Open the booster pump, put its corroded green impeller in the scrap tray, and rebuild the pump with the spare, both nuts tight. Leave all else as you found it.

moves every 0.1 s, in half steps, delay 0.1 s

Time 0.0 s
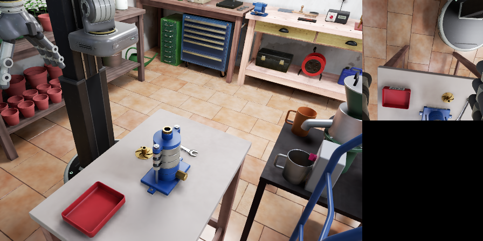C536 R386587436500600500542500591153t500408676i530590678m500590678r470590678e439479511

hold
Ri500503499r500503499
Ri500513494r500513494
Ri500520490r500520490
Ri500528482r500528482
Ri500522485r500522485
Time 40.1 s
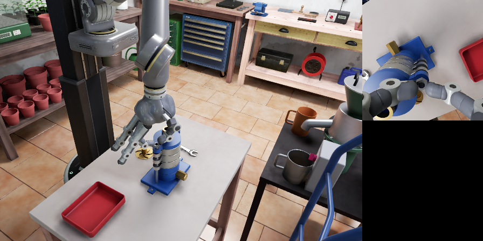C536 R485627402500600500412500452009t500482658i530615665m500514660r470616664e472518492

R500484500i500496503m500490495r500501499
R498472500500506500500t500507497i500496502r500501499
R498458502500514500500t500508496i500497502m500489494r500501499
R494440502500524500500
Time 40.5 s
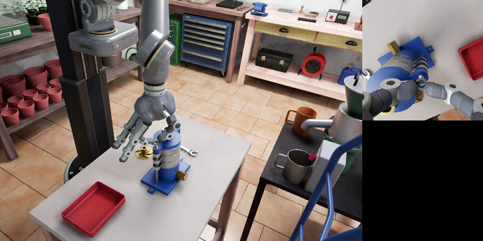C536 R485623402500600500412500453009t500482658i530610668m500514660r470613667e472516493

R490430502502530500500t500509495i500497502m500487493r500502499
R482430500502530500500
R476444500500526500500t500510495i500496502m500485492r500502499
R470468500500522500500
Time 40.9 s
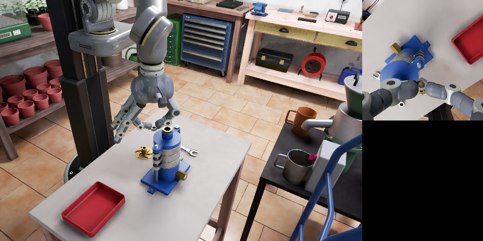C536 R483609402500600500404500472009t500482658i530606670m500514660r470613667e470511496

R464490502502520502500t500511494i500496502m500484491r500498501
R458516500502520502500
R454538500500524500500t500512493i500496502m500483490r500499500
R452556502500530500500
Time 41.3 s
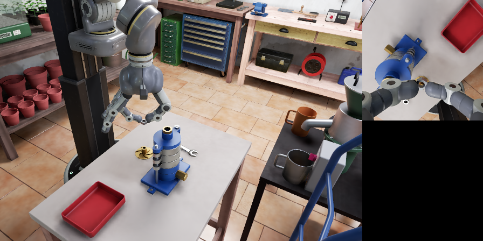C536 R475606403500600500401500489008t500482659i530602672m500514660r470608670e469509497

R454568502500534500500t500512492i500496502m500481489r500503498
R460576502500534500500t500513492i500496502r500504498
R464578500500534500500
R468580502498534500500i500497502m500481488r500502498
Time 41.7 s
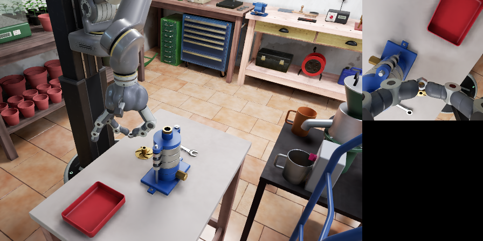C536 R465621403500600501401500513008t500482659i530598674m500514660r470606672e470514494

R470582502498534500500
R474584502500534500500i500498501r500497502
R476590502500534502500r500494503
R480594500498524502500
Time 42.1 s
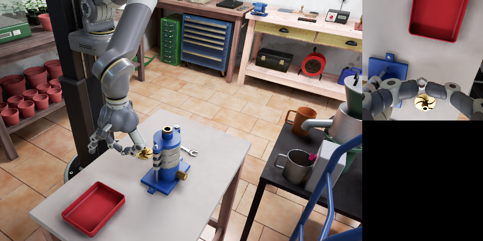C536 R459639403500600501408500538008t500482659i530596676m500514660r470607670e473523489

R484596502498512500500e508560478
R486594502r500496502e504560478
R490588500r500495502
R494568500
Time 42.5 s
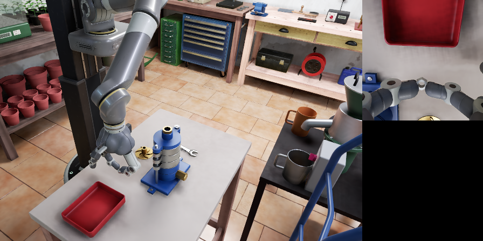C536 R455660404500600501413500550008t500482659i530595676m500514660r470601674e474537484

R500546502
R500526500r500498501
R500518500t500510494m500485492
R498518502t500503498m500495498r500498501
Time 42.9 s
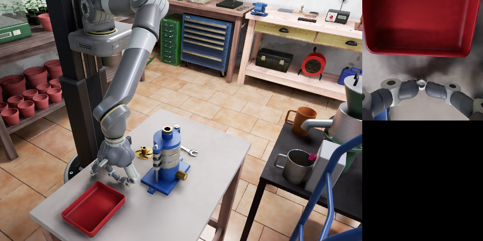C536 R454670403499600500413499549008t500482659i530596675m500514660r470597675e474544481

Rt500499500m500501500r500498501
Rt500498500m500502500
R498512502t500496500m500504500
Rt500495500m500505500
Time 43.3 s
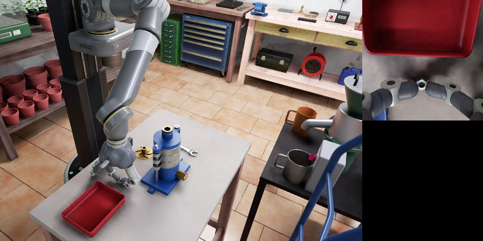C536 R454671403496600501413496549009t500482659i530596675m500514661r470598675e475546482

Rt500492500i500511495m500509500r500507496
Rt500494499i500514493r500516491
Ri500525484r500518489
Ri500520485r500521486
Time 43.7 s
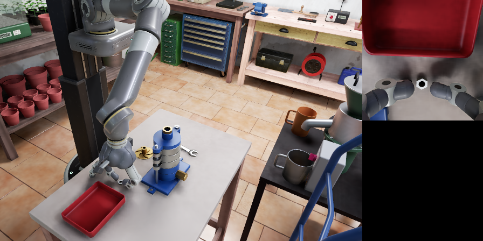C536 R454672403497600501413497549024t500475658i530605672m500522661r470604671e475546481

Ri500517486r500518485
Ri500508493r500514488
Ri500504497r500504497
Ri500499500r500498502
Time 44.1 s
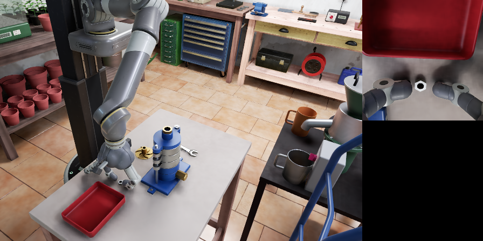C536 R454673404500600500413500549028t500473658i530625656m500524661r470627655e474545481

hold
Ri500499500
Rt500501500
R500498500i500503497
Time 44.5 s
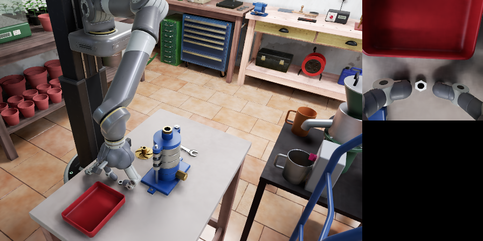C536 R454673403500600500413500549028t500473658i530620661m500524661r470625657e474545481

R500488500i500503497
R500472500500502500500t500504500i500505495m500496499
R502446502500506500500t500502499i500505496m500495497r500498501
R504422504500510500500t500503500i500506494m500497499r500499500
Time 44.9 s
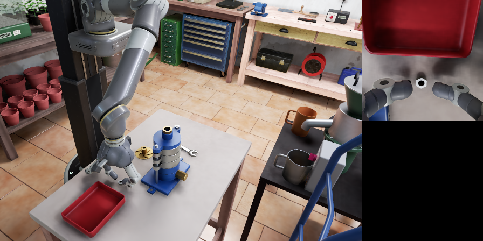C536 R454670403500600500413500550026t500474658i530618662m500524661r470625657e474543481

R508404504500514500500t500502499i500505496m500495498r500499501
R512398508502516500500t500506497i500499500m500490496r500496503
R518398510502516500500t500500499i500504496m500499500r500501500
R524400512502516502500t500504499i500501499m500495499r500496503
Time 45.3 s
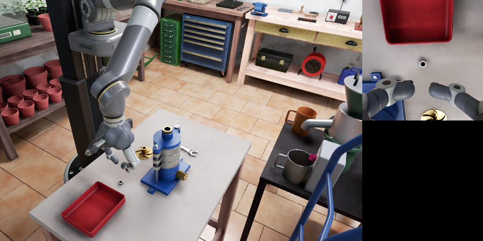C536 R456650405501600499419501558016t500478657i530620661m500517658r470623658e475530488

R534402518502514502500t500498502i500508492m500506503r500503498
R540408524502514500500i500508493
R550414528500516500500i500505496
R560422532500516500500t500499501i500505496
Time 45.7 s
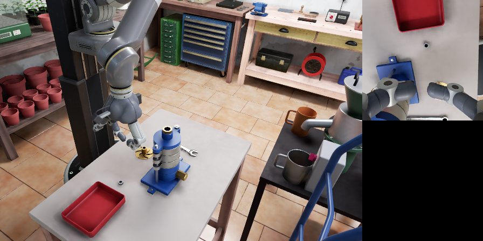C536 R463628408500600500426500567016t500478657i530621661m500518659r470624658e478519498

R574436540502516500500i500501499
R580452546502516502500
R586474548502514502500i500501499
R590494550502514500500
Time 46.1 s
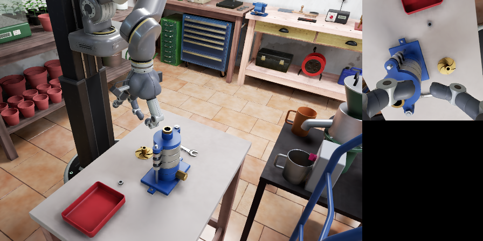C536 R478614417500600499435500576020t500477658i530623658m500520660r470625657e483513511

R584516546500514500500
R574536540500514500500e536534538
R552552528500512500500e532540522
R532556518500510498500e524538510
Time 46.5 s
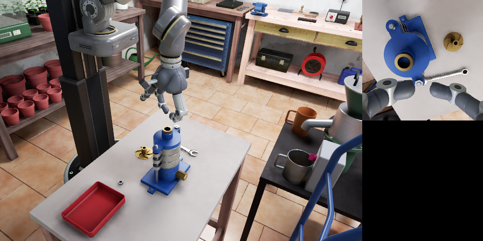C536 R496617427499600500444500583020t500477658i530623659m500520660r470625657e490517521

R516546508500506498500
R506532504
R502522502
R498518500
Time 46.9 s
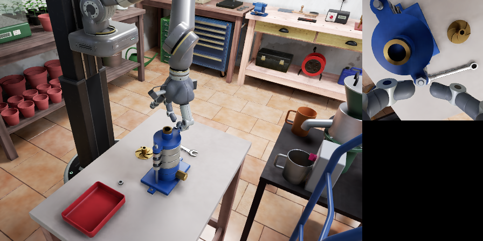C536 R501627429500600500448500585020t500477658i530623659m500520660r470625657e494524522

R498510500500502500500
R500502500
hold
hold
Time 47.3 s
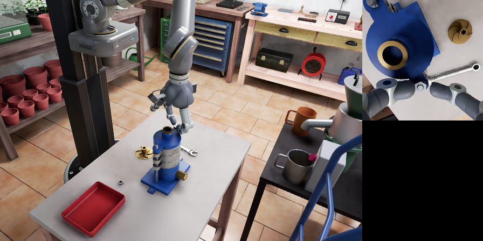C536 R501629429500600500449500586020t500477658i530623659m500520660r470625657e494525522

Rt500504500m500496501
R500500498500498500500t500505500
Rt500505500m500495500
Rt500499500m500495500
R500500500m500495500
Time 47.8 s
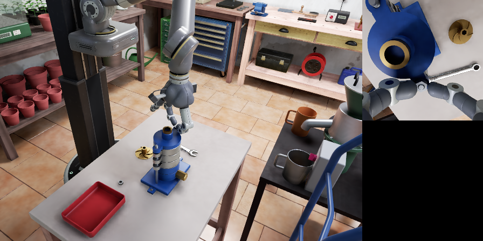C536 R501629429500600500448500585013t500481658i530623659m500516660r470625657e494525522

Rt500499500m500499500
R500500500500498500500t500503498i500500499m500496497r500499501
Rt500505498i500499501m500495497r500497502
Ri500499501r500497503
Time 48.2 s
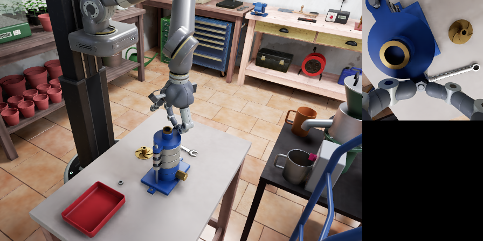C536 R501629429500600500448500585011t500480658i530623659m500514660r470625657e494525522

R500500500500494500500
R500500500500466500500r500496503
R500500500500436500500i500499500r500497502
R500500500500422500500
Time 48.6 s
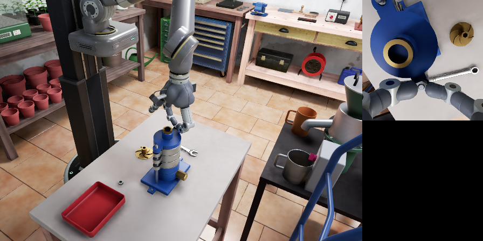C536 R501629429500600500438500579010t500481658i530621660m500514660r470621660e493524521

R500502500500420500500r500499501
R500502500502422500500i500498502
R500502500502422500500
R500502500500422500500i500497503m500495498r500498501
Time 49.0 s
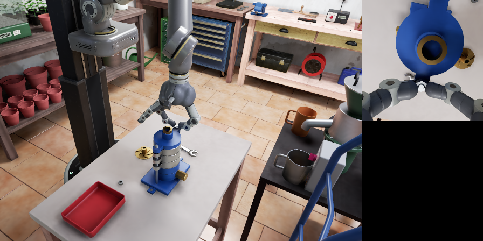C536 R501629429500600500405500530009t500481658i530620661m500514660r470619662e488517517

R500502500500420500500
R500502500500420500500i500499500m500494497r500498501
R500502500500428500500m500495498
R500502500500454500500t500501500m500498500r500501500
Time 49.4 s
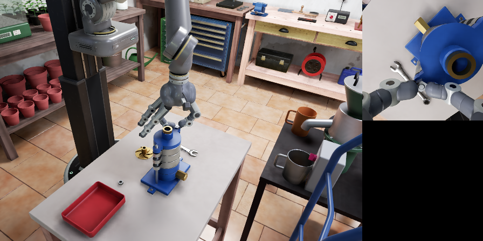C536 R501629429500600500405500470009t500481657i530617664m500514660r470616663e482511513

R500502500500482500500t500499500m500501500
R500502500500496500500t500498500i500500501m500502500
Rt500496500m500504500
Rt500495500i500500501m500504500r500499500
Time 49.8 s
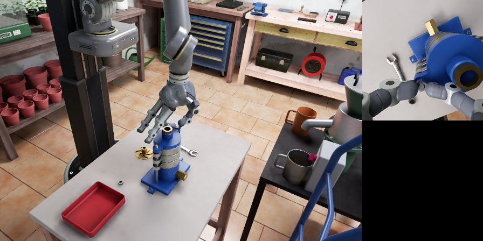C536 R501629429500600500414500449011t500481658i530617663m500514660r470618663e480510511

Rt500497500
Rt500499500i500503497m500503500r500503497
R500500500500514500500i500505496r500506495
R500500502500556500500i500505496r500507495
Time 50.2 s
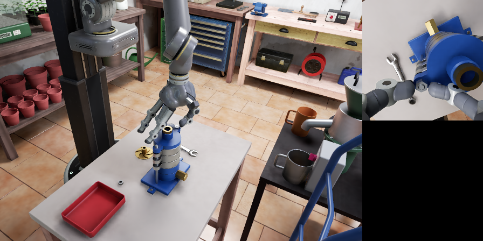C536 R501629429500600500414500450018t500477657i530616664m500518660r470617663e481510511

R500500502500592500500i500505496r500505496
R500500502500606500500i500505496r500503498
R500500500500608500500i500504496
R500500500500608500500r500501499
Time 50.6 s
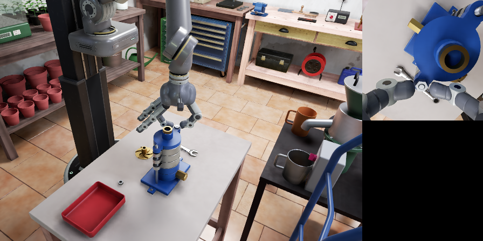C536 R501629429500600500400500507020t500477658i530621660m500520660r470624658e486514515

R500500502500608500500i500504496
R500500502500608500500e536548528
R502500500500606500500i500504496m500499500
R504502500500606500500t500503499i500502498m500496498r500498502
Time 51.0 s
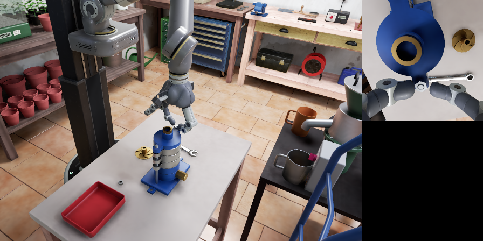C536 R500629429500600500438500578020t500477658i530621660m500520660r470624657e493523521

R502500500500592502500t500505500i500503497m500495500r500501500
R500500500500550500500i500504496
R498500500500498500500t500504501m500496501
R496502500500444500500t500499500m500496500
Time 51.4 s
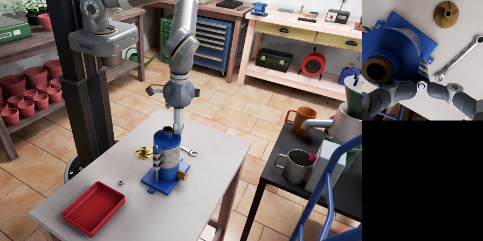C536 R501629429500600500496500600012t500481657i530620661m500516660r470625657e498532524

R498502500500408500500t500499500m500499500
R498502500500394500500t500502499i500503497m500496498r500499501
R498502498500394500500t500503499i500502498r500497502
R500500498500394500500i500501499m500496498r500497503
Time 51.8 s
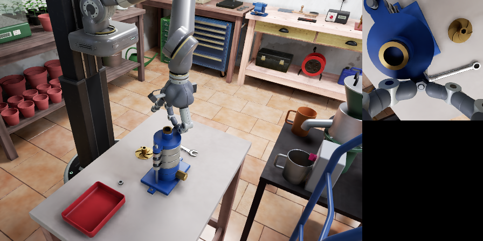C536 R501629429500600500441500581011t500480658i530619662m500514660r470624658e494524521

R500500498500394500500r500497502
R500502498500394500500t500503499i500502498r500495504
R500502498500394500500r500496503
R500502500500394500500i500503498r500496503
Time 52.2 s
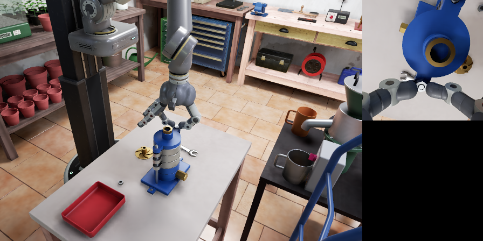C536 R501629429500600500401500513011t500481657i530617664m500514660r470620661e487515516

R500502500500408500500t500502499i500503498m500497499r500499501
R500502500500446500500t500501500i500501499m500499500r500501499
R500502500500496500500t500499500m500501500r500502498
R500502502500552500500t500497500m500503500
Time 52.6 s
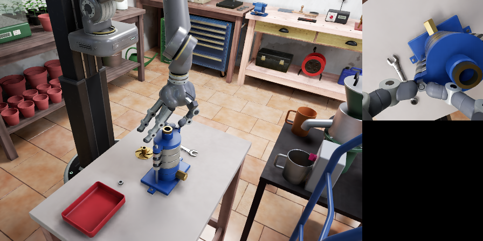C536 R501629429500600500413500451011t500481658i530618663m500514660r470617663e481510511

R500502502500594500500
R500500502500608500500i500503498
R500500502500608500500
R500500500500608500500i500506496m500502500r500502499
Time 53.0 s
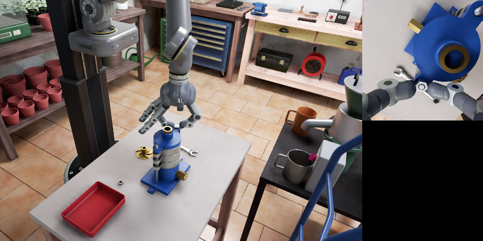C536 R501629429500600500400500507016t500478658i530614666m500517660r470619662e486514515

R500500500500608500500i500507495r500504497e536546526
R502500500500608500500i500506495r500504497
R502500502500608500500t500501500i500506494m500499500r500504497
R502500500500608500500t500504499i500502498m500495498r500501500
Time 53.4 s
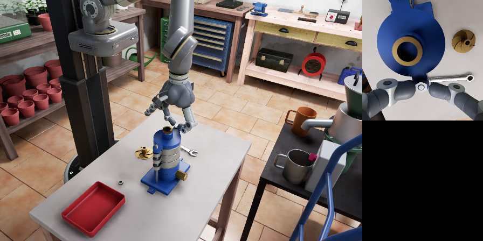C536 R501629429500600500438500578018t500478657i530620661m500519660r470622659e493524521

R500500500500592500500t500505500i500502498m500495500r500501499
R500500500500550500500
R500500500500498500500t500499501m500500501
R498502500500444500500t500501499i500503497m500496498r500502498
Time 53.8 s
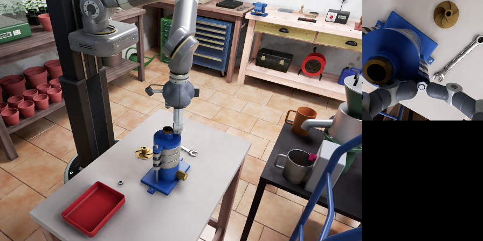C536 R501629429500600500496500600011t500481658i530621660m500515660r470622660e498531524

R498502500500408500500i500500499r500501499
R498502500500394500500t500503499i500499500r500500499
R498500500500392500500r500499500
R498500500500394500500i500502498
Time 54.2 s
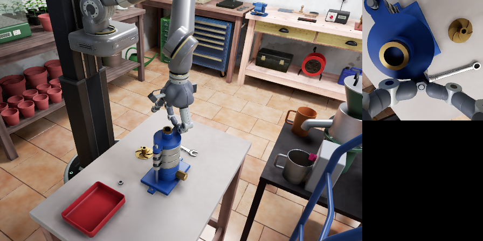C536 R501629429500600500441500581011t500480657i530618663m500515659r470619662e493524521

R500502498500394500500
R500502498500396500500i500504497
R500502500500396500500
R500502500500394500500
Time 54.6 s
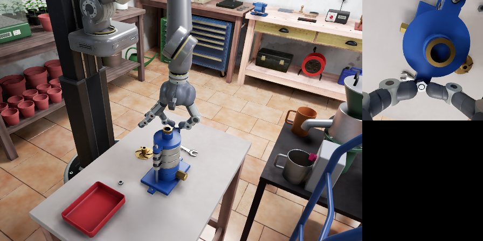C536 R501629429500600500401500513011t500481657i530615665m500515659r470614666e486515516

R500502500500406500500t500502499i500501499m500497499r500504497
R500502500500446500500t500501500i500498502m500499500r500501499
R500502500500496500500t500499500m500501500r500501500
R500502500500552500500t500497500m500503500
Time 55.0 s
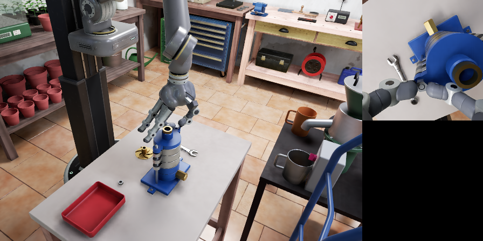C536 R501629429500600500413500451011t500481657i530618663m500515659r470615665e480509511

R498502502500592500500i500499501r500501499e536532526
R500500502500608500500r500499501
R502500502500610500500i500502498r500499501
R500500500500608500500i500503498m500501500r500503498
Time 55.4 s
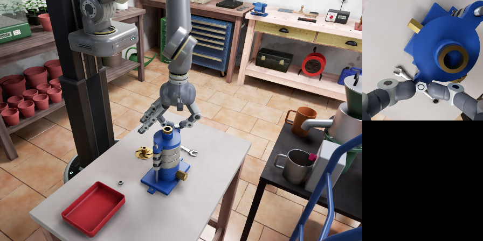C536 R501629429500600500400500507016t500478658i530615665m500518659r470614666e486515516

R500500500500606500500i500506495r500507495
R502500500500608500500t500500501i500507494m500501501
R502500500500608500500t500501500i500506494r500509492
R502500500500608500500t500503499i500502498m500496499r500505495
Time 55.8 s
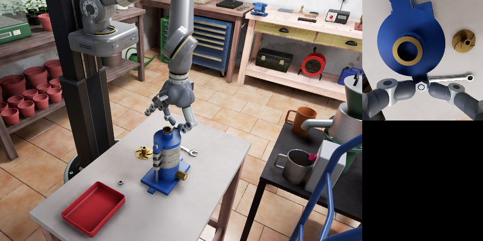C536 R501629429500600500438500578017t500478657i530620661m500518659r470618663e493523521

R500500500500592500500t500505500i500503498m500495500r500505495
R500500500500550500500
R500500500500498500500t500501501m500501501
R500502502500444500500t500501499i500499501m500496498r500504496
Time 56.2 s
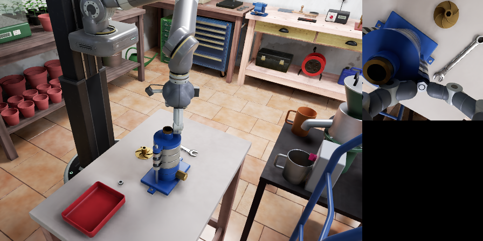C536 R501629429500600500496500600012t500481658i530625657m500516660r470619662e498531524

R498502502500408500500i500498501r500503498
R498502500500394500500t500502499i500498502m500495498r500502498
R498500500500392500500t500503499i500498502r500501499
R500500500500394502500i500495504
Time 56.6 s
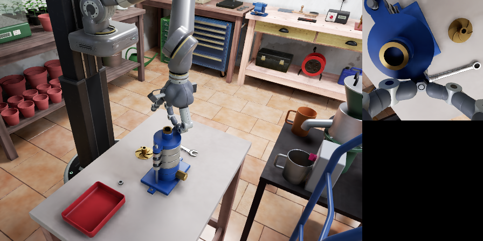C536 R501629429500600500442500581011t500480657i530622660m500515659r470620661e493524521

R500502500500394502500i500498502r500496503
R500502500500394500500
R500502500500394500500i500499501
R500502500500394500500i500499500r500498502
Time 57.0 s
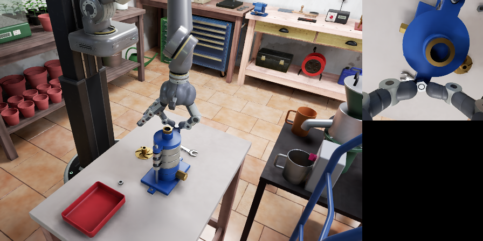C536 R501629429500600500401500513011t500481658i530620662m500515659r470618663e486515516

R500502500502408500500t500502499i500500499m500497499r500499501e476480478
R500502500502446500500t500501500i500501499m500499500r500500499
R500502500500482500500t500499500m500501500r500501499
Rt500497500m500503500
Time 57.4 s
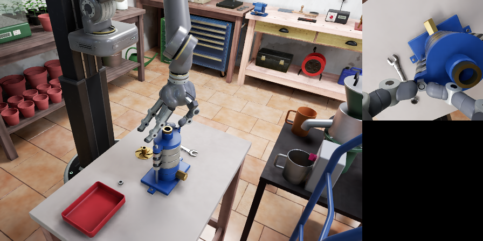C536 R501628429500600500413500451011t500481658i530615665m500515660r470616664e481510512

hold
Rt500498500
R500500500500500500500i500504496m500502500r500501499
R498500500500514500500i500505496r500504497
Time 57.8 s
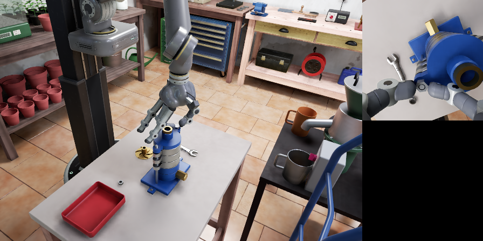C536 R501629429500600500413500450016t500478658i530616664m500517660r470618663e481510512

R498500500500556500500r500505496
R500500502500592500500r500505496
R502500502500606500500i500505495
R500500502500608500500i500504496r500502498
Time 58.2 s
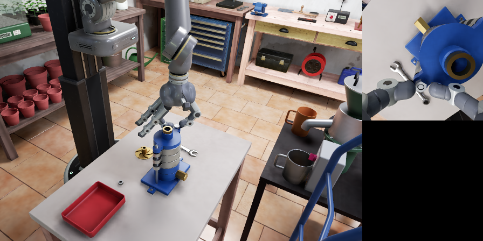C536 R501629429500600500401500486018t500478658i530620661m500519660r470622659e484513514

R500500500500608500500i500504496
R500500500500606500500
R502500500500606500500r500503497
R502500500500608500500t500501500i500504496r500503497
